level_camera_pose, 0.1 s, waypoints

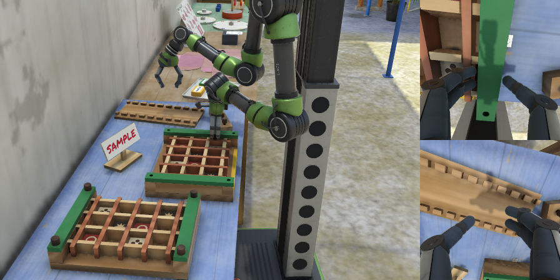R -180 765 1984, 1 100 0, 98 -1 18, 48, tips 0 -33 145, 12 32 147, -12 32 147. L 29 836 1644, -3 100 -2, 9 2 100, 42, tips 0 29 145, 12 -30 146, -12 -30 146. Base. Camera 914, 0 47 88, 100 -1 0
R455691746501600500598499518048t500500500i500500500m500500500 L507709661497600498509502600042t500500500i500500500m500500500 B500500500

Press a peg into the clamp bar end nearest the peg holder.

R455691746500600500598500518048t500501500m500499500 L507709661496600498510502599046t500503500i500498500m500498500
